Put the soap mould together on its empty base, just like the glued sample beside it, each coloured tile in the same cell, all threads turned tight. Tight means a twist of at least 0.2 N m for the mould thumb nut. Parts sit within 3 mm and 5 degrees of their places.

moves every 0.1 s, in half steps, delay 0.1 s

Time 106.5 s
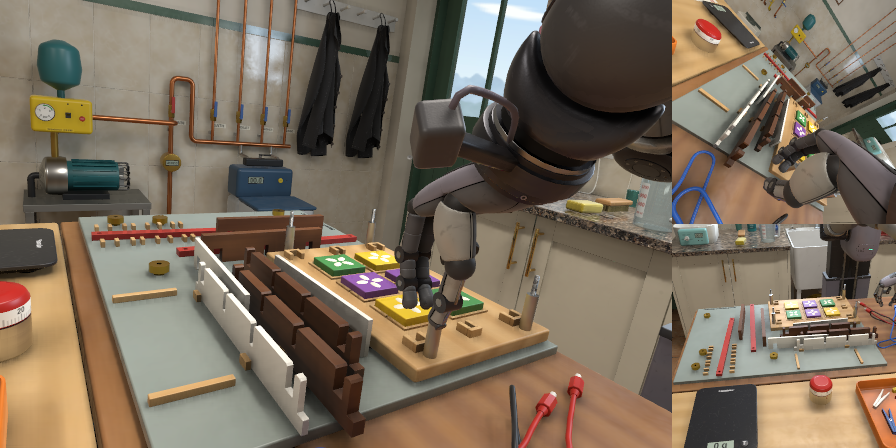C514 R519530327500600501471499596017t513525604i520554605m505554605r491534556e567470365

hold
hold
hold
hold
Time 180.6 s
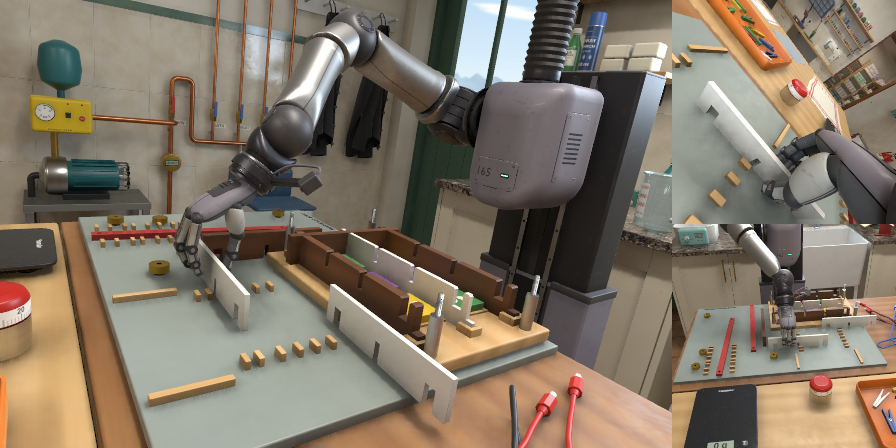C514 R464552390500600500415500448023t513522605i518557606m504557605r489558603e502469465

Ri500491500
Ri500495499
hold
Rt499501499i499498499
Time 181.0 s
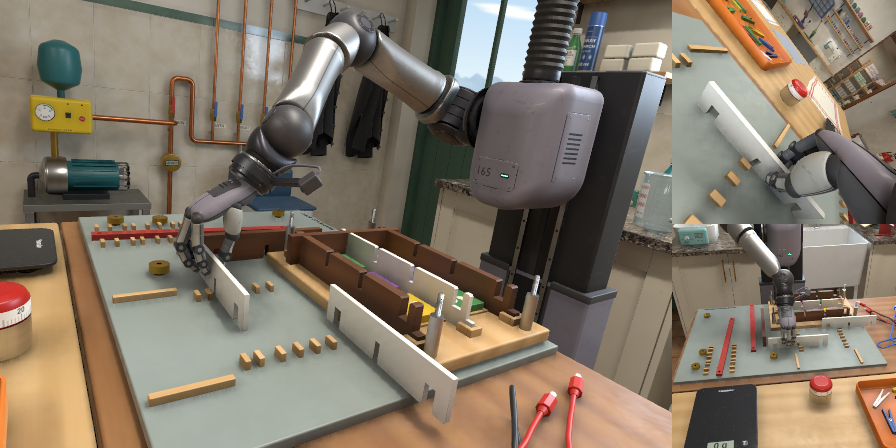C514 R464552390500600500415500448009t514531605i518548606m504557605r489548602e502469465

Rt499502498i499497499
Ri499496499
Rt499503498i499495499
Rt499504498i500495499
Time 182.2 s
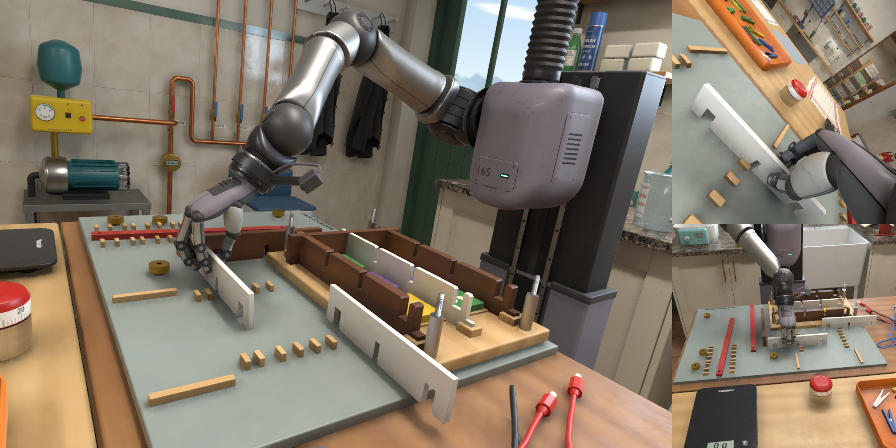C514 R464551390500600500415500448008t512532604i518546606m504557605r489549602e502469465

R503408500501502501500
R511394503501508501500
R527396506501518499500
R553420514500536500500
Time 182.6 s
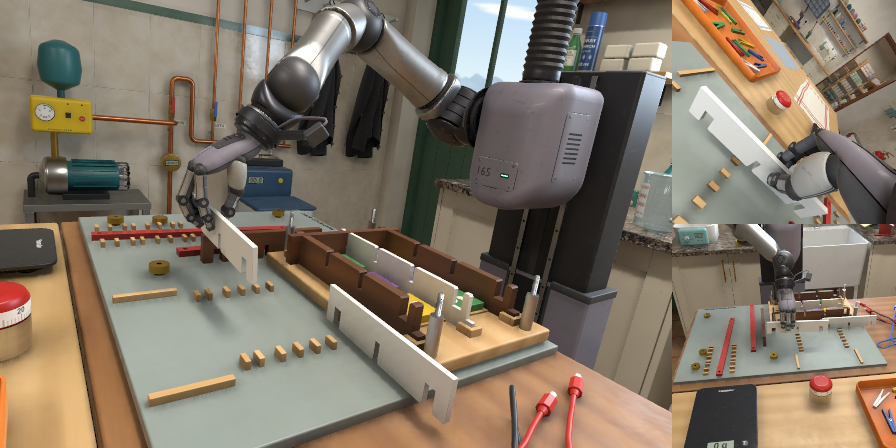C514 R465535391500600500413500450008t512532604i518546606m504557605r489549602e504462469

R577448520500554500500
R589476525501564501500e561442469
R593490526501570501500
R595498528500570503500
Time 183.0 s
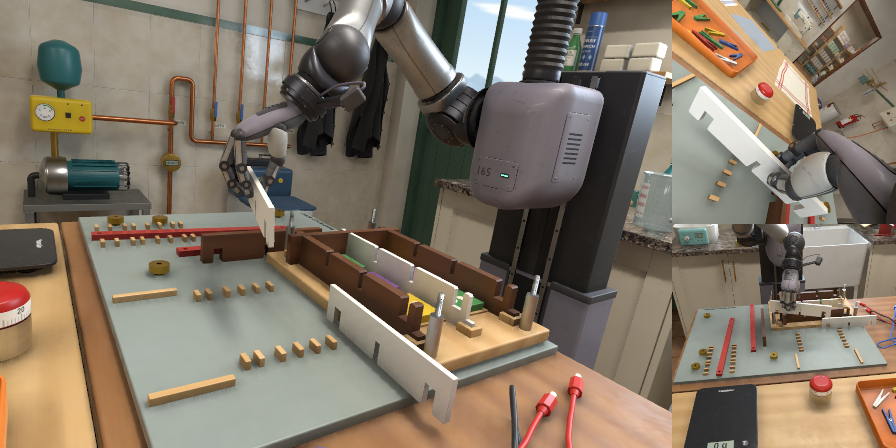C514 R478526395500600500402500480008t512532604i518546606m504557605r489549602e512452468

R595500528500570503500
R595500528500570503500
R593500526501570501500
R595500525501570501500
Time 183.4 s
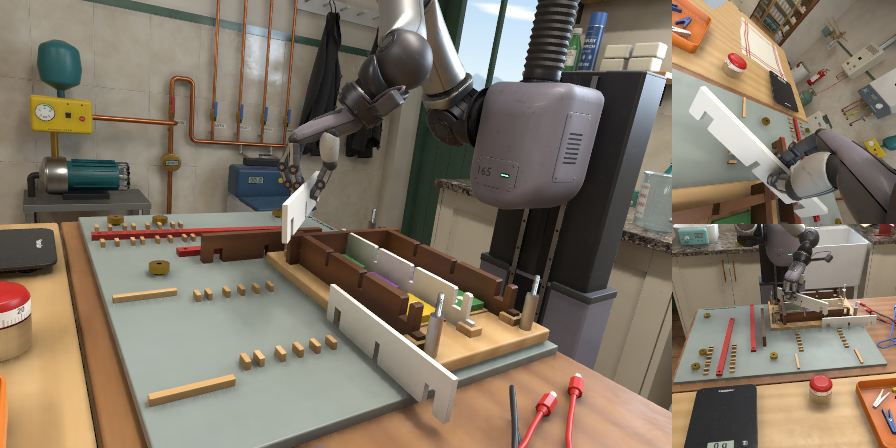C514 R494526400498600500403498524008t512532604i518546606m504557605r489549602e522446461

R595500525500570500500
R596500527499570501500
R595502528499570501500e540496470
R591510526499568501500e530504471
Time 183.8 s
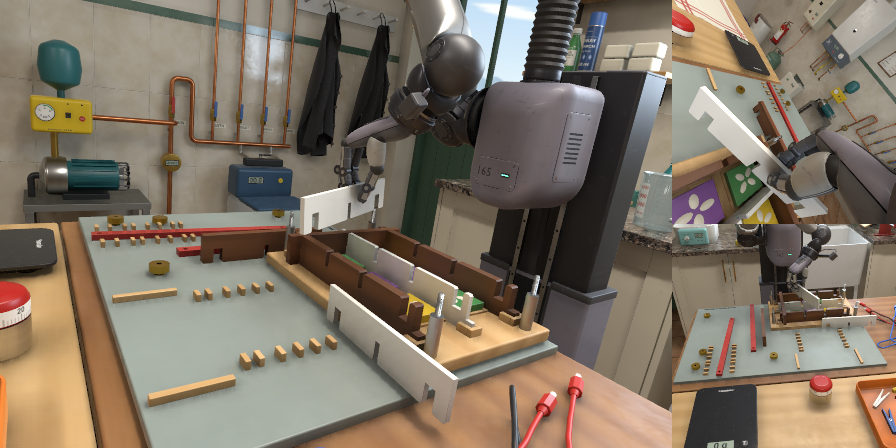C514 R511526405497600500422498562008t512532604i518546606m504557605r489549602e529445455

R585518523499564501500e507516475
R559530515500544500500e490524480
R528538507e478528482
R507530502e481520488
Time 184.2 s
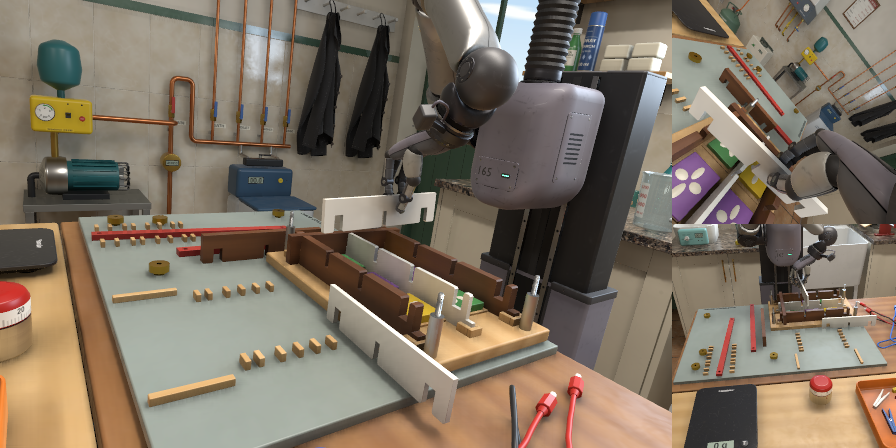C514 R524530409496600500447498585008t512532604i518546606m504557605r489549602e532446451

hold
hold
hold
hold
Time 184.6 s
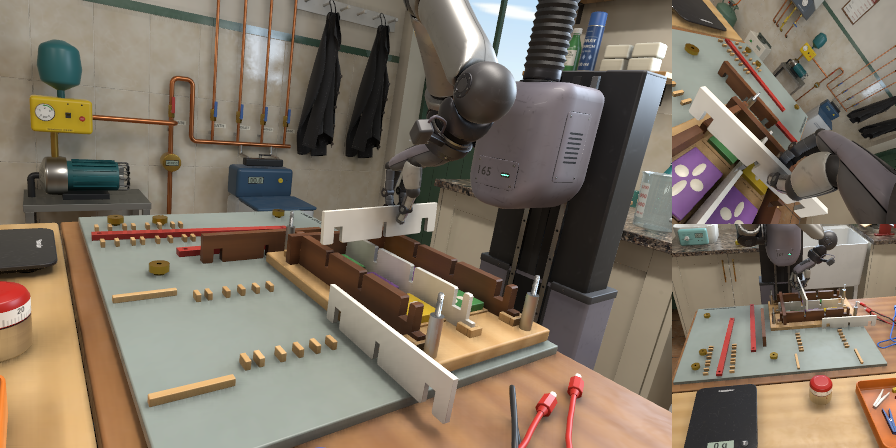C514 R524533409497600501448498585008t512532604i518546606m504557605r489549602e530449449

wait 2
R501506499501504504500
R501514499502506509500e498516486
R503522497502506509500e492524483
R501526499503502506500e487526485
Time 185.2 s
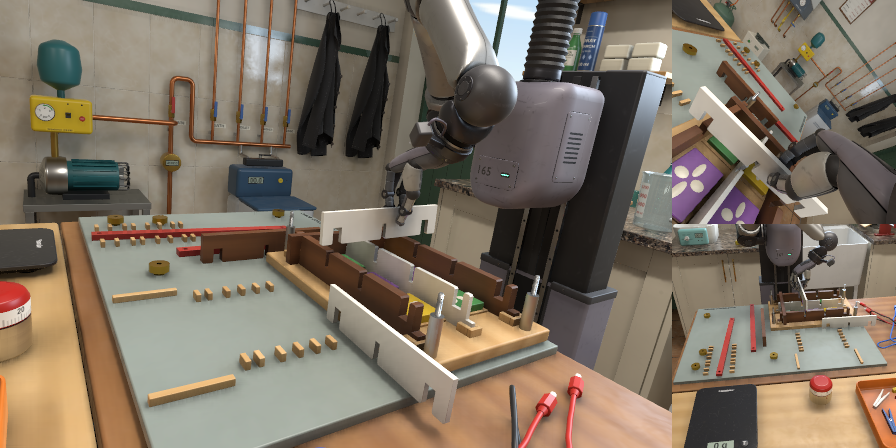C514 R524534409495600501450496586008t512532604i518546606m504557605r489549602e530450448

R500526500
R501528501501500501500
R503528500
R503528500e485522489
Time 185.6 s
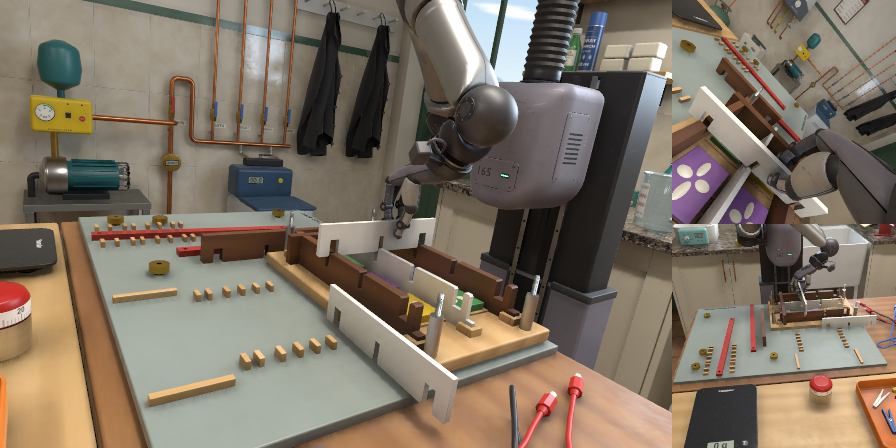C514 R524539408492600503451494587008t512532604i518546606m504557605r489549602e528454446

R500530500e479526492
R500532500e479528492
R500530500e488524492
R503524500
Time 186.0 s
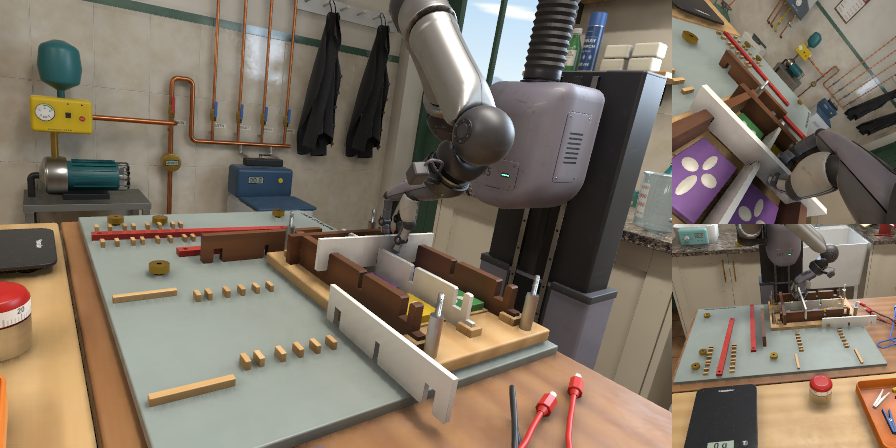C514 R524544408492600503451493587008t512532604i518546606m504557605r489549602e526458444

R503516500
hold
hold
hold
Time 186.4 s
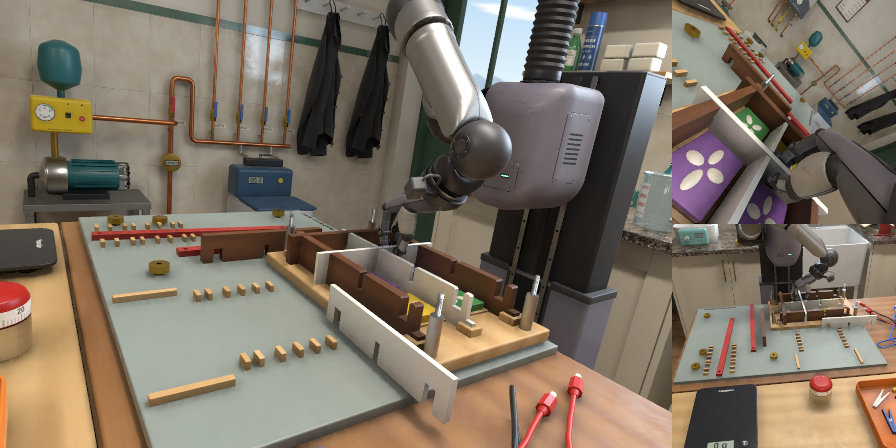C514 R524548408492600503451493587007t512532604i518546606m504557605r489549602e525461443

hold
R500496500t499500500i499500500
R500494500t500499500i500499500r500499500
R500494500t500499500i500501500m500502500r500502500
R501492501t500498500i501503500m500503500r500503500
R503486500t500497500i500504500m500505500r500505500
